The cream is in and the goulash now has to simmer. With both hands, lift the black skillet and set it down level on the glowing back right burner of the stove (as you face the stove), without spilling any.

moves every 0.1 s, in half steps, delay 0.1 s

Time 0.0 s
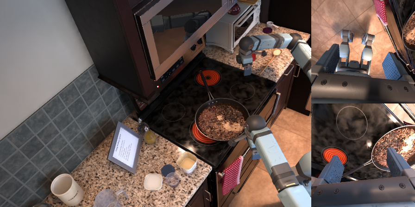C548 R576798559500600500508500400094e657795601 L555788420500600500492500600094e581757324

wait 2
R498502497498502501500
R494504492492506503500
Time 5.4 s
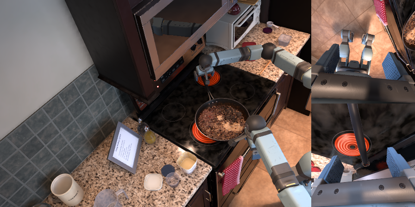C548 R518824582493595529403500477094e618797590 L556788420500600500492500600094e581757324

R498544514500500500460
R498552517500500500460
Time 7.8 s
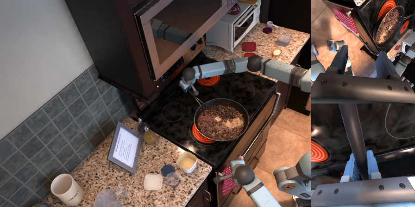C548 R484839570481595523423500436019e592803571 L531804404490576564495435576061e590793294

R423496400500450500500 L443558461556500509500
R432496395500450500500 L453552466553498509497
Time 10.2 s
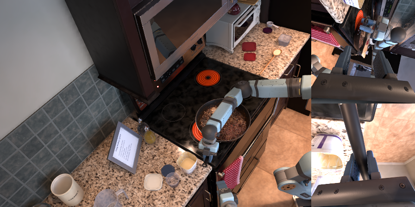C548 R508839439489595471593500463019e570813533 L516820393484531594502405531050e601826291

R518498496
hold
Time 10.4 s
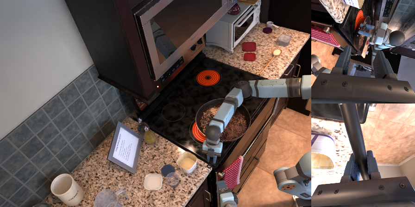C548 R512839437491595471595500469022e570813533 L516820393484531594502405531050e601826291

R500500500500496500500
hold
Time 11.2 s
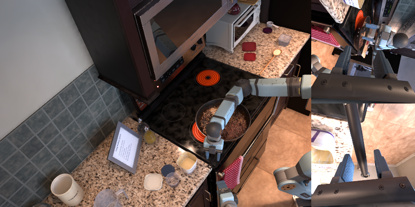C548 R513833439491595471595500470045e570811535 L516820393484531594502405531050e601826291

R525468557492532499500
R538472587489546499500e548498592
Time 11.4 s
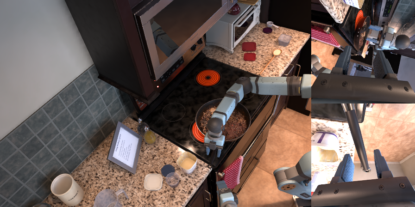C548 R515829443488594469592499462042e571810538 L515820393484531594502405531050e601826291

R546480606486550498500e566500609
R552490614486550498496e579500613
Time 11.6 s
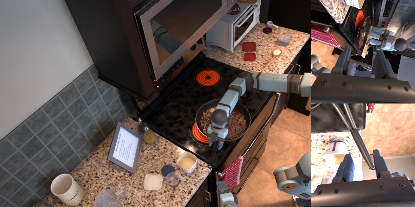C548 R519826454482593468583497445042e576810548 L515820393484531594502405531050e601826291

R553500616486552498500
R552506617486552498497
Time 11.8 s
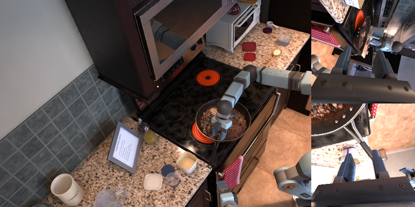C548 R525825467476591467571493430038e585810561 L516820393484531594502405531050e602826291

R551508620486552498500
R553512619488550497500
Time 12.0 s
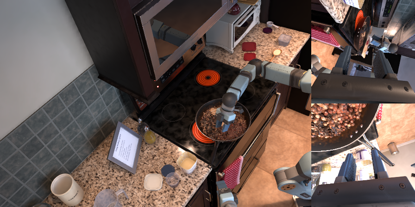C548 R531826480469589467555489417035e596810573 L515820393484531594502405531050e601826291

R552516617489550499500 L499502508
R552520617487552500496 L496506518
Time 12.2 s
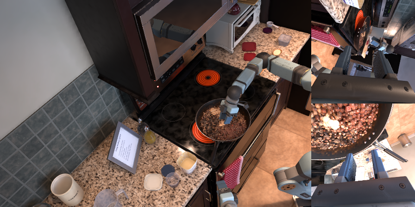C548 R537827493464588469538484409035e609809583 L515820393484531594502405531050e601826291

R552522617486552498500 L493510533
R550524618486550498500 L490516546500502500500
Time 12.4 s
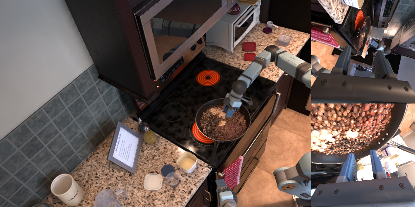C548 R543829507457586473519479404031e624805592 L515821396484531594502405531050e601827292

R547526618487550500500 L486520557e474504538
R549530617489552499496 L487520561500502500500e473500540
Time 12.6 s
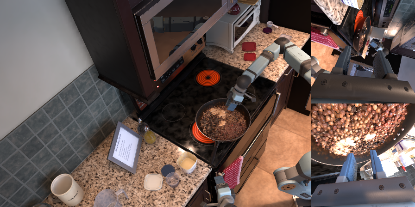C548 R548832520453585477500474403031e639798598 L514823401485531594502405531050e598828296

R545534612488552497500 L489518557
R537536601486548498500 L490516549
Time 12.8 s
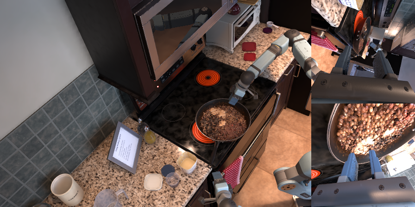C548 R554836533449584483480470407027e653788601 L512825408486531594502405531050e595828300

R520534574490536500500e550466499 L491512537
R507528541494524499500 L496508524500502500500
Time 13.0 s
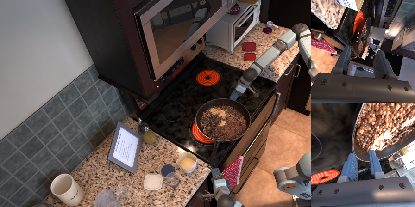C548 R557840543447584488465465413027e663780601 L511827413486531594502405531050e593828304

R500516516497512500500 L497506510
hold
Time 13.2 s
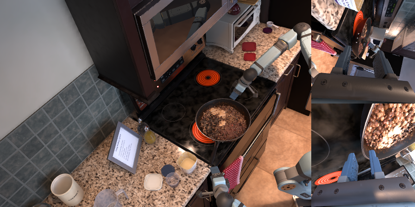C548 R558842546446584490458463417027e666779601 L511828416487531594502405531050e592829307

R500500500
L500498500
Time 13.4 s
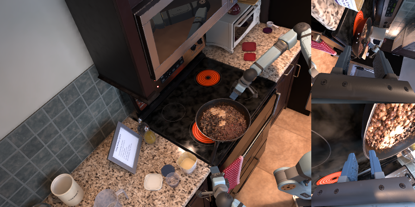C548 R558843547446584490458463417027e666779601 L511828416487531594503405531050e592829307

R497502500 L498500504
R488516494502502499500 L490508523
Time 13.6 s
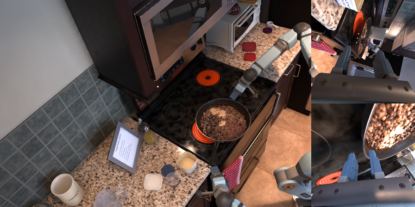C548 R558843547446584490458463417027e666779601 L511828416487531594503405531050e592829307

R478530492 L481514543500502500500
R474538493500502500500 L483518552
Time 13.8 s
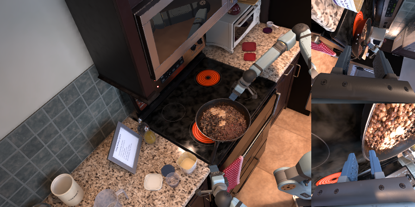C548 R556845546446584491457464417027e664780601 L509829419487531594503405531050e591829309

R476536496 L490516551
R482528496 L494512541
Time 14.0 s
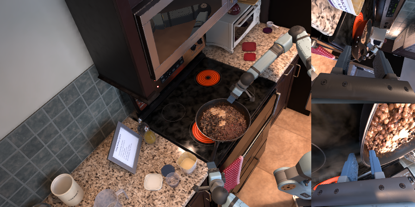C548 R553849545446584491457464418027e660783601 L508831425488531594503405531050e588830314

R486520496 L496508531
R493512498 L497506515
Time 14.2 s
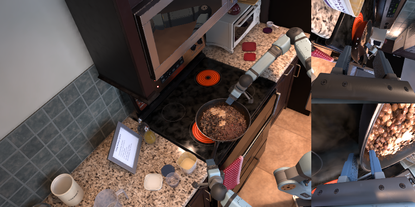C548 R551852545446584491457464418027e657785601 L507832429488531594503405531050e587830318

hold
L502500499
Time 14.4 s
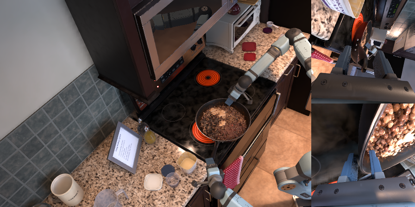C548 R550853545446584491457464418027e656787601 L507833431488531594503405531050e586831320

R500498500500500500473 L502500499500500500460
L500500500500500500460
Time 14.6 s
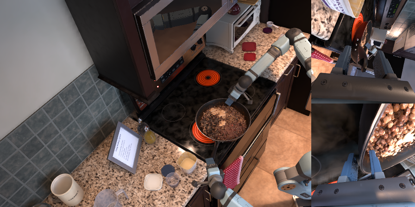C548 R551853545446584491457464418027e656786601 L507832431487531594503405531050e586831320

L500500500500500500460
L500500500500500500476
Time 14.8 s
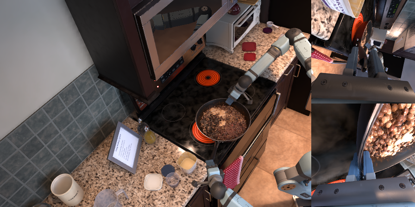C548 R550853544446584491457463417005e656787601 L507832431487530594503405531019e586831320

hold
hold
hold
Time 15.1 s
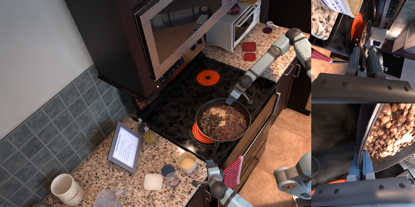C548 R550853544446583491458463417005e656787601 L507832431487530595503405531019e586831320

hold
R501490502 L499492498
R500476503500500500500 L500476500500500500500
R499458508 L502460506
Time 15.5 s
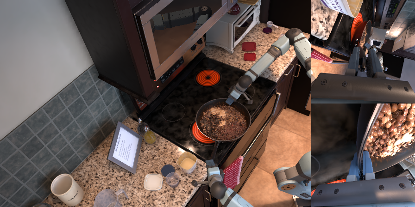C548 R551853544446584491457463417005e656786601 L507832431488530595503405531019e586831320

R500446516 L507448512
R501440530502498503500 L510448525501498502500
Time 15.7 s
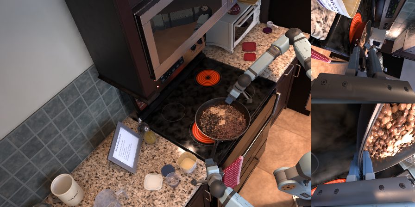C548 R550850545447584490458463417005e657785601 L506829432487531594502405531019e585829320

R496448547 L511456540
R492458565501498502500 L512466557500496500500
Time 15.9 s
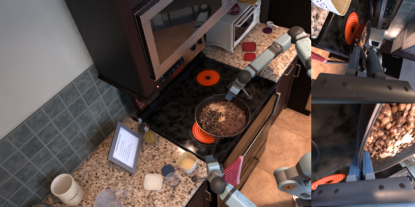C548 R550844548447584489459463417005e660783601 L507823434486530594502405531019e584826321

R491468579501496502500 L513472568500496500500e478468533
R489472586502496503500 L517478576500496500500e478470540
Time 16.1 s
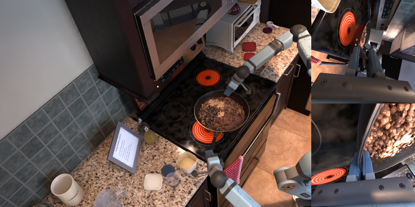C548 R549841555447584488460463416005e663781601 L508820441485530594502405531019e582823324

R488478591502496503500 L519484579500494500500
R488484591502496503500 L518490580500494500500
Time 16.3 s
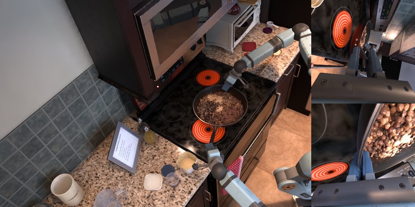C548 R547839565447584487462463415005e665779601 L509818449483530594501405531019e579820328

R488490591501496502500 L516494582500494500500
R489490593501494502500 L517496583500494500500
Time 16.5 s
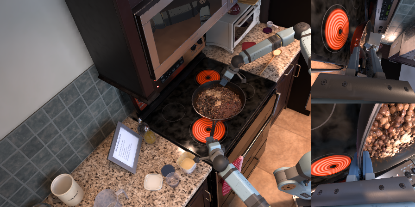C548 R545838575447584485465463414005e666778601 L511817458480530593500405531019e577817334

R489490593502494503500 L517496583500494500500
R490494590502496503500 L519500582500494500500
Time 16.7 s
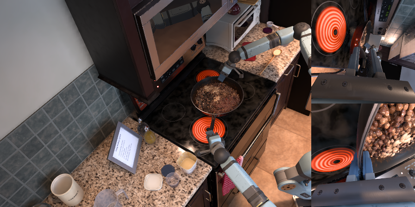C548 R544838585448584484467463413005e666779601 L512817468477530593499405531019e575815340

R490498590501496502500 L519504582500494500500
R490506590501496502500 L517510583500494500500
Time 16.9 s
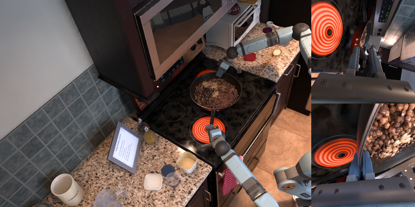C548 R542838596448584482470463412005e665780601 L514818478475530592498405531019e574812347

R488512591501496502500 L517516583498494501500
R488514588501496502500 L517518583500494500500
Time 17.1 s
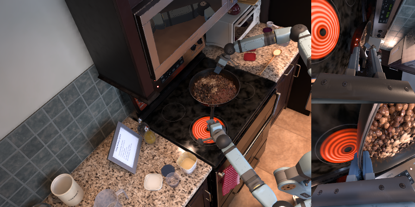C548 R540840606449584481472463412005e662782601 L515819487472530591498405531019e573810355

R488512588502496503500 L516518582500494500500
R490510584502496503500 L518516578500494500500
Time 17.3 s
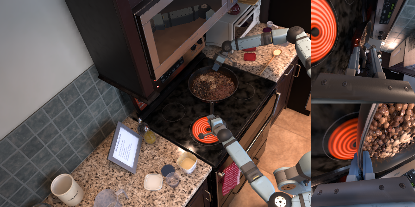C548 R539843616449584480474463411005e658785601 L517822497470530591497405531019e573808364

R491508579503496500500 L519516572500494500500
R492504565503496500500 L513512558
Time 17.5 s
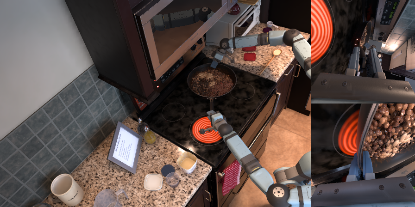C548 R537845626449583478477462410005e653788601 L518824506468530590496405531019e574807373

R494502548 L510510545500498500500
R496500531502500503500 L510508528500498500500
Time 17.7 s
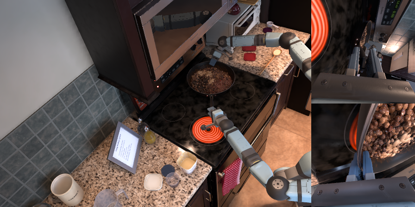C548 R536847634450584477478463410005e648792600 L520826514466530589496405530019e576807380

R499500518502500503500 L510506515
R501502507 L507510505
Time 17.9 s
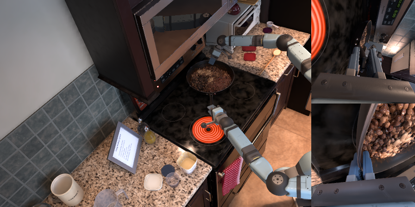C548 R535849638450584477479463410005e645794599 L520828518465530589495405530019e577807385

R503506500 L503514498500500500500
R503506498 L503514495
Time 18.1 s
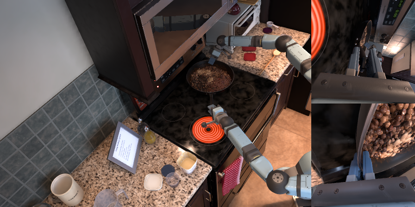C548 R535851639450583477480463409005e643796599 L521830519465530589495405530019e578808386

R503504498 L505510496
R503498498
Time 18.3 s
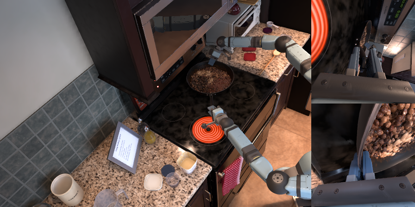C548 R535853639450584477480463409005e643796599 L520832519465530589495405530019e578810386

hold
hold
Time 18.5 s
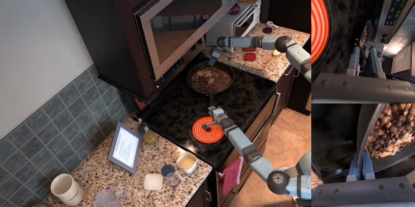C548 R535853639449583478480463409005e643796599 L521832518465530589495405530019e578810386

L502498499500500500500
hold
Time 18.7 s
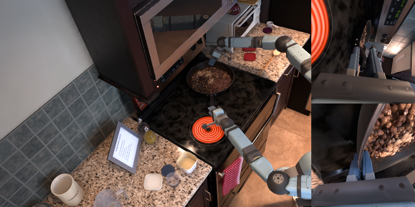C548 R535853639449583478480463409005e643796599 L521832518465530589495405530019e578810386

hold
hold
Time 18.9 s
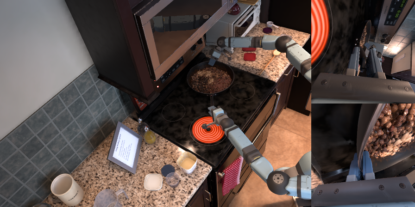C548 R535853639449583478480463409005e643796599 L521832518465530589495405530019e578810386

L502496499
hold
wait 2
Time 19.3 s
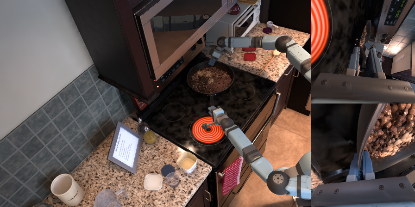C548 R535853639449583478480463409005e643796599 L521832518465530589495405530019e578810386

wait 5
L502498499500500500531
hold
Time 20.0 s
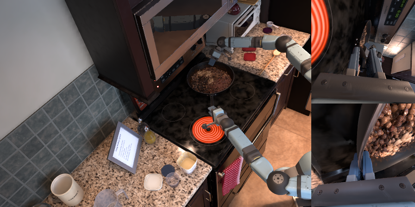C548 R535853639449583478480463409005e643796599 L521832518465530589495405530019e578810386

hold
hold
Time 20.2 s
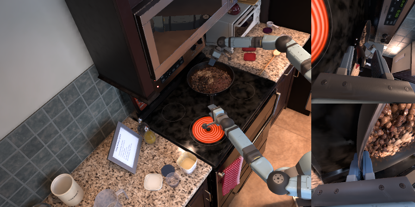C548 R535853639449583478480463409005e643796599 L521831518465530589495405530049e578810386

hold
hold
R501498502 L501500494
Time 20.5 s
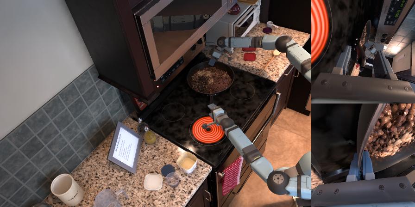C548 R535853639449583478480463409005e643796599 L521832518465530589495405530050e578810386

R501498507 L504500486
R500498516 L509494473498500501500
